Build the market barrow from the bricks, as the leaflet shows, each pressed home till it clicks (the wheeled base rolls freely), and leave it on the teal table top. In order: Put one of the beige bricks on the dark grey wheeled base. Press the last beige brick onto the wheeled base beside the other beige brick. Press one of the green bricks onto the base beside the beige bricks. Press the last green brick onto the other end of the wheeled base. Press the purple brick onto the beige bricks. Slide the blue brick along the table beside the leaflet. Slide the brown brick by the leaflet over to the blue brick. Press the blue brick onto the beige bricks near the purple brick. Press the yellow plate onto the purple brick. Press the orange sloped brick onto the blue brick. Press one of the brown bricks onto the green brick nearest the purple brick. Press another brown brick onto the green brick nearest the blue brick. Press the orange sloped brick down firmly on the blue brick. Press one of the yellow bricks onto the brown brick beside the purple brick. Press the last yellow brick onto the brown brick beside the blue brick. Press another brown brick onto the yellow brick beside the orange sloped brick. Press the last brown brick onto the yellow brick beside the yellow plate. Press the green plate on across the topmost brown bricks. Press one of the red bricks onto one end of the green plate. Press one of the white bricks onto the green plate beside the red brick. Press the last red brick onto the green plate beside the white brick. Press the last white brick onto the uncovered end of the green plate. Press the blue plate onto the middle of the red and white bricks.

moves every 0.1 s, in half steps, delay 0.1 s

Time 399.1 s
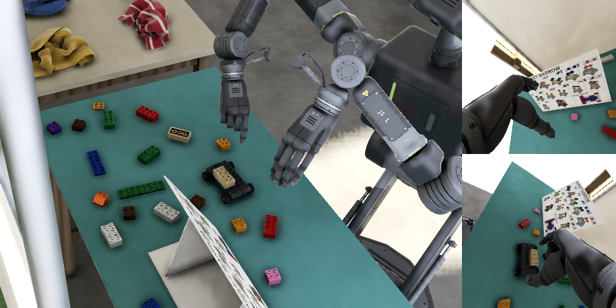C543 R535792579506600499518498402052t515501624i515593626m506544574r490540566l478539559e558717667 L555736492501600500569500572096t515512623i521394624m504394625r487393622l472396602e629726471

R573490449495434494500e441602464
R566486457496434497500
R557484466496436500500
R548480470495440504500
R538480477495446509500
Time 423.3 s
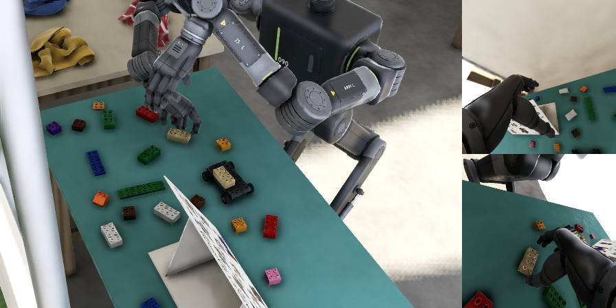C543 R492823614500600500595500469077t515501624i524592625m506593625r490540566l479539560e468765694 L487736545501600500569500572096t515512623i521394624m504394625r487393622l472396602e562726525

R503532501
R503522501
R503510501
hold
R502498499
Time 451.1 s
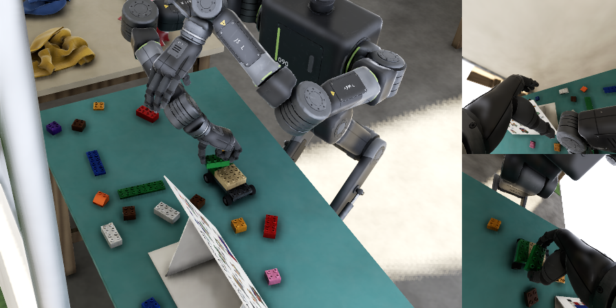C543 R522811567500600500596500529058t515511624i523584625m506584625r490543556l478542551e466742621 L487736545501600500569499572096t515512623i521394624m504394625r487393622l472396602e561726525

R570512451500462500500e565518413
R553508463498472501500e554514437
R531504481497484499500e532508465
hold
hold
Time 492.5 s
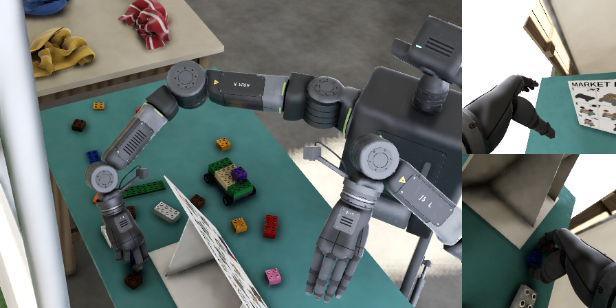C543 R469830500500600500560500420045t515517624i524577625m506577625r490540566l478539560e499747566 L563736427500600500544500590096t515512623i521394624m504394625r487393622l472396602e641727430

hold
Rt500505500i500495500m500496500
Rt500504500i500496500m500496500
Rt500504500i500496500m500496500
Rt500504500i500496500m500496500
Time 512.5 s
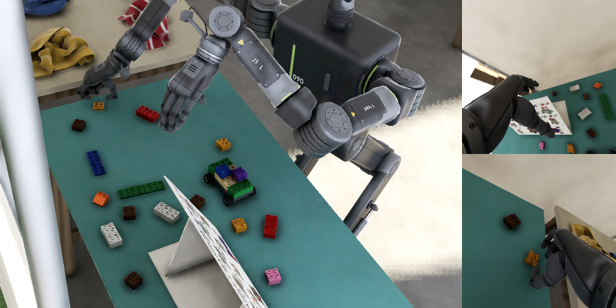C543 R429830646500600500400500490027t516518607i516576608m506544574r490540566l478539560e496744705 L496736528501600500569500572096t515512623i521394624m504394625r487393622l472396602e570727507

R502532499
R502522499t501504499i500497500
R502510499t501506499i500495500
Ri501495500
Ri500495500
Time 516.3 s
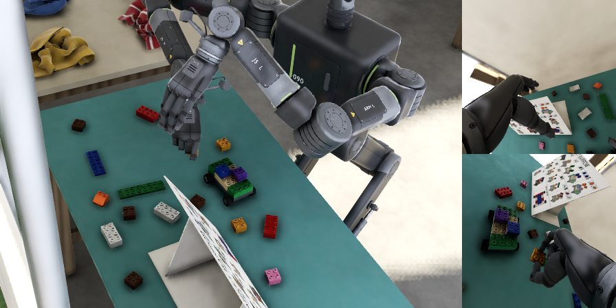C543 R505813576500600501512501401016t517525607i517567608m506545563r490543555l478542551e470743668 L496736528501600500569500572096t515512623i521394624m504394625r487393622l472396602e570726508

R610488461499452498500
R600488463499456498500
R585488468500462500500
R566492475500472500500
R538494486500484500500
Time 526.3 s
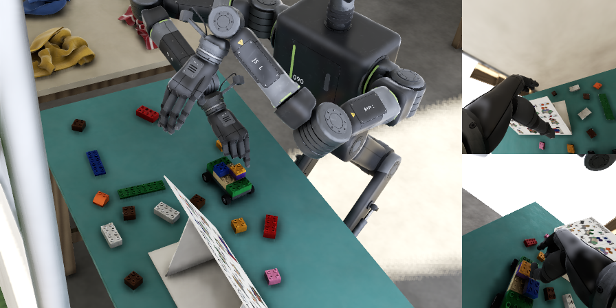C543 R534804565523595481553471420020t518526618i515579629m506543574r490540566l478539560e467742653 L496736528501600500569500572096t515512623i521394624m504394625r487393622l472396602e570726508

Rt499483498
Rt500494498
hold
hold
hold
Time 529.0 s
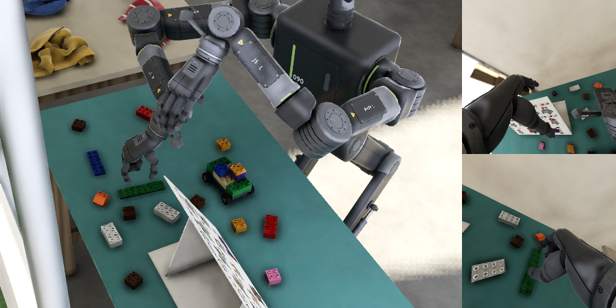C543 R467816553506600495402505479028t515517625i515576625m506544575r490540566l479539560e467755638 L496736528501600500569500572096t515512623i521394624m504394625r487393622l472396602e570726508

R423512483509568505500e512512428
R426510484507564505500e515510429
R433510485506560504500
R444508489504550505500
R458504491504538505500
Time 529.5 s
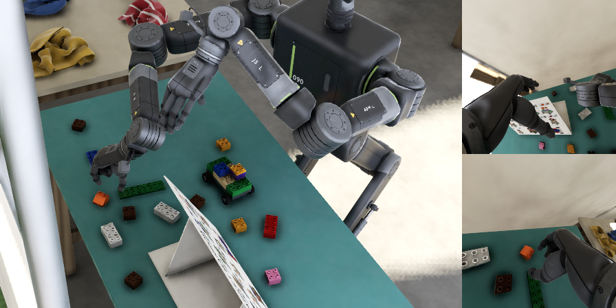C543 R448820549502600499406502534028t515517625i515576625m506544575r490540566l479539560e470757621 L496736528501600500569500572096t515512623i521394624m504394625r487393622l472396602e570726508

R478502495502520504500
hold
hold
hold
R490496525
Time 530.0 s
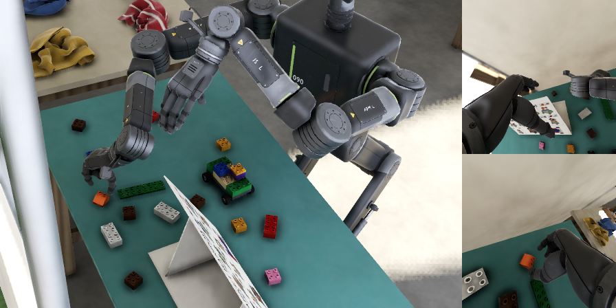C543 R443821548500600500411500546028t515517625i515576625m506544575r490540566l479539560e472759614 L496736528501600500569500572096t515512623i521394624m504394625r487393622l472396602e570726508

R477496549
R466498572500502500500
R466498576e484490568
R467496571
R477494553
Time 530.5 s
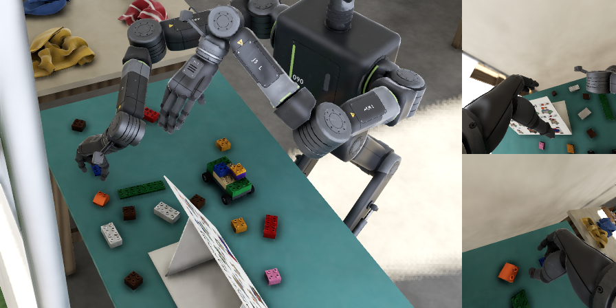C543 R436821562500600500411500546028t515517625i515576625m506544575r490540566l479539560e469758626 L496736528501600500569500572096t515512623i521394624m504394625r487393622l472396602e570726508

R488498530
hold
hold
hold
hold
hold
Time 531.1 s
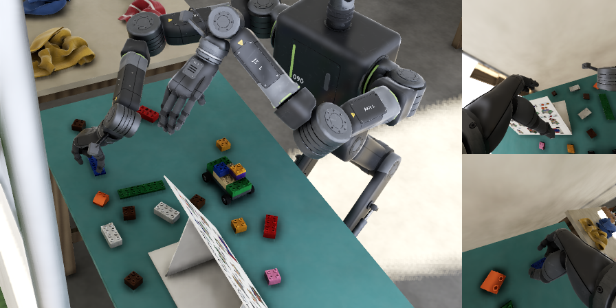C543 R434821568500600500411500546028t515517625i515576625m506544575r490540566l479539560e468757633 L496736528501600500569500572096t515512623i521394624m504394625r487393622l472396602e570726508

R503496501
hold
R502496499
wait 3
R503496501 B500501500
B503509500
B508523501
B513537502
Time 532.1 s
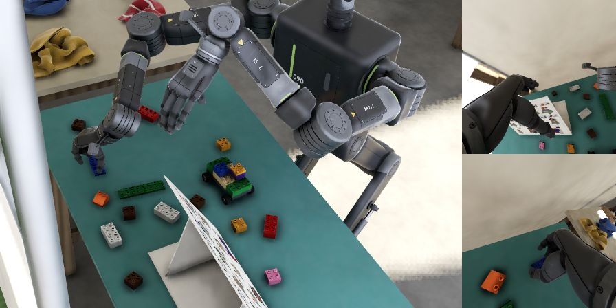C543 R434821567500600500411500546028t515517625i515576625m506544575r490540566l479539560e468757632 L496736528501600500569500572096t515512623i521394624m504394625r487393622l472396602e571726506

B515542502
B513538502
B508525501
hold
hold
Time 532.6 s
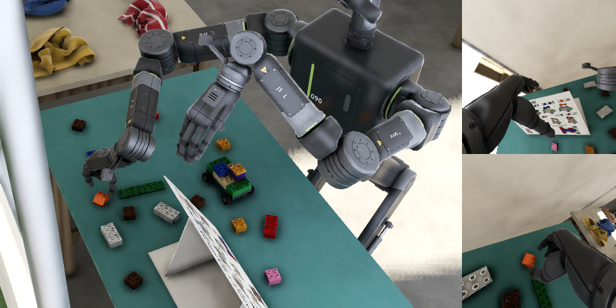C543 R444820546500600501411499545028t515517625i515576625m506544575r490540566l479539560e477757613 L507737506500600501569499573096t515512623i521394624m504394625r487393622l472396602e581726489

hold
hold
hold
R506494490501500502500
R504496498
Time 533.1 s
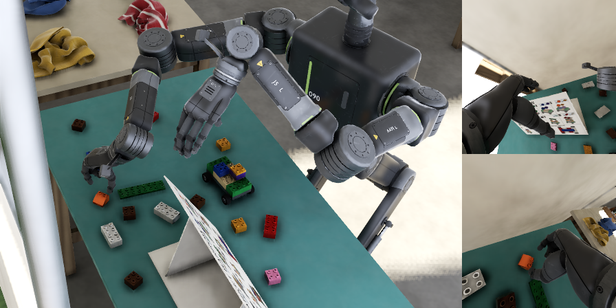C543 R443821549500600500411500546028t515517625i515576625m506544575r490540566l479539560e477757614 L505736510501600500569500573096t515512623i521394624m504394625r487393622l472396602e580726489

hold
hold
hold
hold
R504496509500508500500
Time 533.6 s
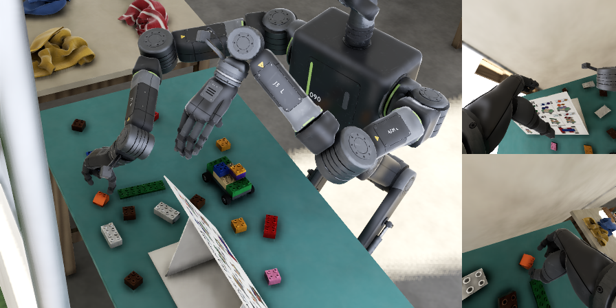C543 R443820548500600500411500546028t515517625i515576625m506544575r490540566l479539560e477757614 L505736510501600500569500572096t515512623i521394624m504394625r487393622l472396602e580726489

R505496520500516500500
R506498531500524500500
R507498534500526500500
R507498534500528500500 L503498501
R508498531500526500500
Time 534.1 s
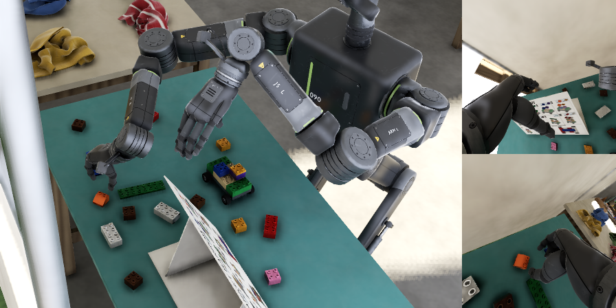C543 R444820553500600500418500558028t515517625i515576625m506544575r490540566l479539560e477757615 L506736509501600500569500572096t515512623i521394624m504394625r487393622l472396602e580726489

R506498526500522500500
R505496520502516499500
R503496512502510499500
R504498505
hold
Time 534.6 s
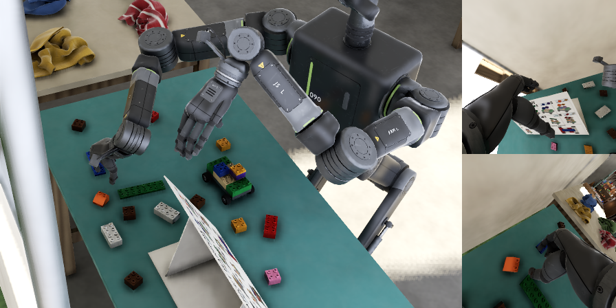C543 R445820559500600500429500571028t515517625i515576625m506544575r490540566l479539560e477758617 L506736509501600500569500572096t515512623i521394624m504394625r487393622l472396602e580726489

hold
hold
B498497504
B494487516
B488473532
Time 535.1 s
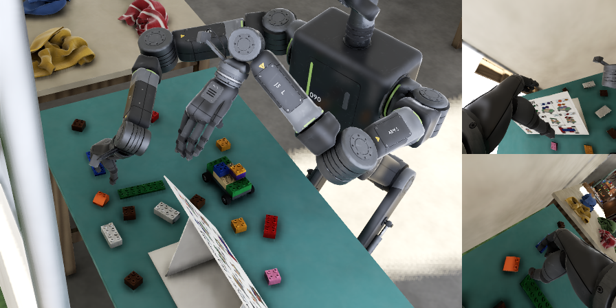C543 R445821558500600500429500570028t515517625i515576625m506544575r490540566l479539560e477758617 L506736509501600500568499573096t515512623i521394624m504394625r487393622l472396602e581726490

B482461547
B478453556
B477449561
B478449561
B481456553
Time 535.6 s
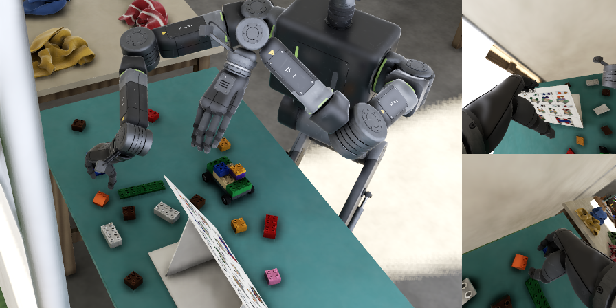C543 R443820553500600500417500555028t515517625i515576625m506544575r490540566l479539560e465758616 L513736516500600500553500585096t515512623i521394624m504394625r487393622l472396602e589726508

B484466541
R505496496 B490479526
hold
hold
hold
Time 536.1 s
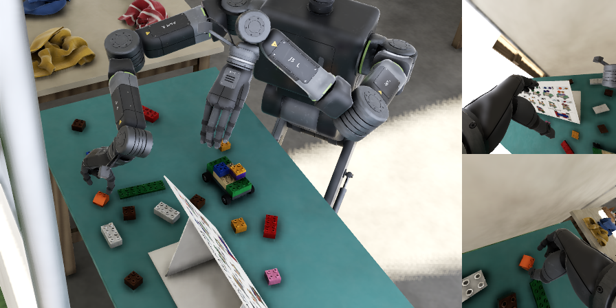C543 R442820548500600500411500546028t515517625i515576625m506544575r490540566l479539560e456758613 L515736520501600500544500590096t515512623i521394624m504394625r487393622l472396602e594727522

hold
hold
hold
hold
hold
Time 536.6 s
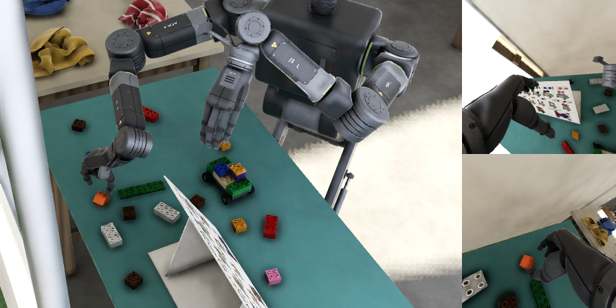C543 R442821548500600500411500546028t515517625i515576625m506544575r490540566l479539560e456758613 L515736519501600500544500590096t515512623i521394624m504394625r487393622l472396602e593726522

R487496486 L504498500
R471496476
R465496473
R469498477 L503498501
R481496484
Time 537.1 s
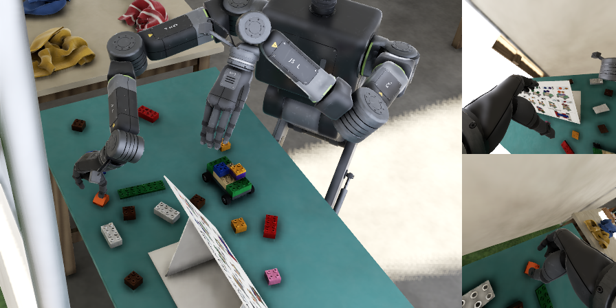C543 R438821545500600501411500546028t515517625i515576625m506544575r490540566l479539560e457758610 L515736519500600500544500590096t515512623i521394624m504394625r487393622l472396602e593726522

hold
hold
hold
hold
B496502500
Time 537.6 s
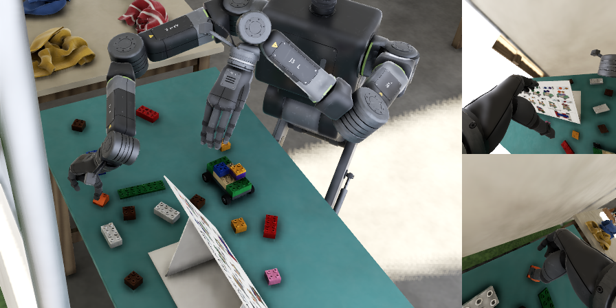C543 R435820543500600500411500546028t515517625i515576625m506544575r490540566l479539560e458758609 L516736519500600500544500590096t515512623i521394624m504394625r487393622l472396602e593726522

B487507500
B478513500
B478514500
B486508500
hold
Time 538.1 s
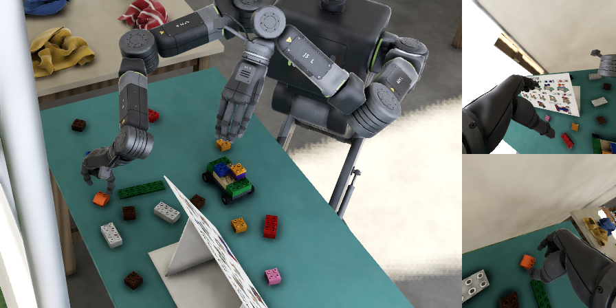C543 R443820548500600500411500546028t515517625i515576625m506544575r490540566l479539560e465758614 L523736524500600500544500590096t515512623i521394624m504394625r487393622l472396602e600726527

hold
hold
hold
hold
hold
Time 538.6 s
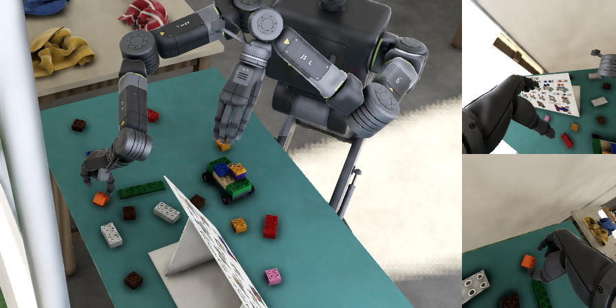C543 R443821548500600500411500546028t515517625i515576625m506544575r490540566l479539560e466758614 L523737524501600500544499590096t515512623i521394624m504394625r487393622l472396602e601726528

hold
hold
hold
hold
R503496501500482500500
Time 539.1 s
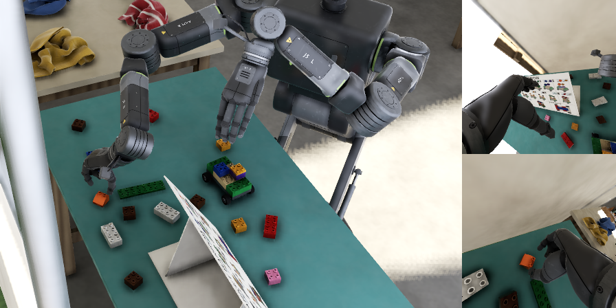C543 R443821548500600500411500546028t515517625i515576625m506544575r490540566l479539560e466758614 L523736525501600500544499590096t515512623i521394624m504394625r487393622l472396602e601726528

R503496501500464500500
R501496502500446500500
R504498503500436500500
R504498503498432501500
R503496501498430501500e479484559
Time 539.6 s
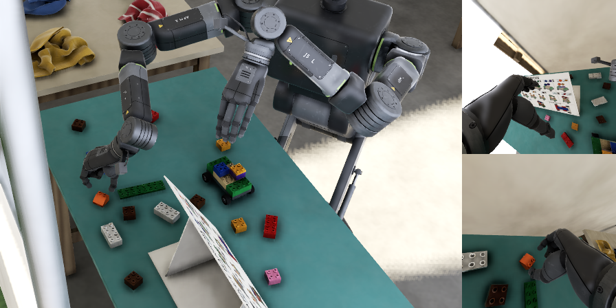C543 R443821548500600501400500509028t515517625i515576625m506544575r490540566l479539560e462757622 L523736525500600500544500590096t515512623i521394624m504394625r487393622l472396602e601726528

R503496501500430500500
R503496501500430500500
R503498501499432498500
R503498501499432498500
R503496501500430500500
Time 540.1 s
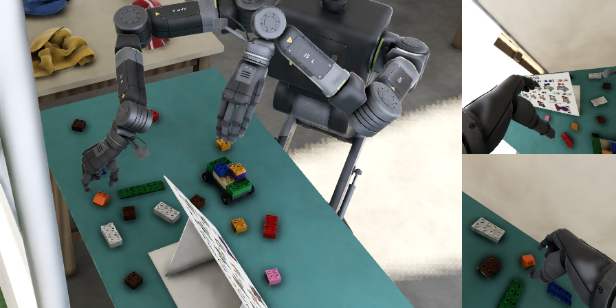C543 R443820548500600501413501451028t515517625i515576625m506544575r490540566l479539560e458754636 L523736525500600500544500590096t515512623i521394624m504394625r487393622l472396602e601726528

R503496501498430501500e494482538
R501496502497432499500
R501496502499432498500
R501498502500430500500
R502498499500430500500
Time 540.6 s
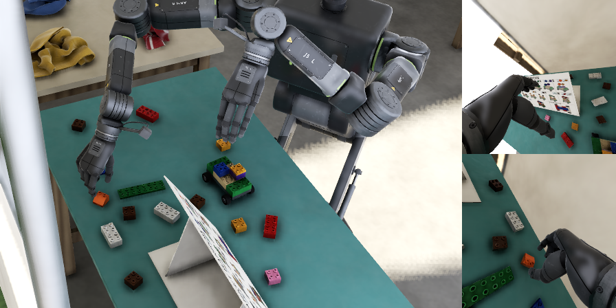C543 R444820548500600501456501410028t515517625i515576625m506544575r490540566l479539560e457751645 L524736525500600500544500590096t515512623i521394624m504394625r487393622l472396602e601726528

R500496500500430500500
R502494499498430501500
R504496500498430501500
R504498500500428500500
R503498501499428498500
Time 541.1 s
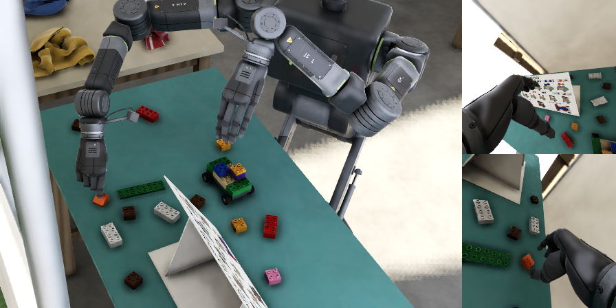C543 R443820548500600501514501401028t515517625i515576625m506544575r490540566l479539560e457752644 L523736525500600500544500590096t515512623i521394624m504394625r487393622l472396602e601726528

R504496500499428498500
R504496500500430500500
R504496500500430500500
R503498501500434500500
R503498501500438500500
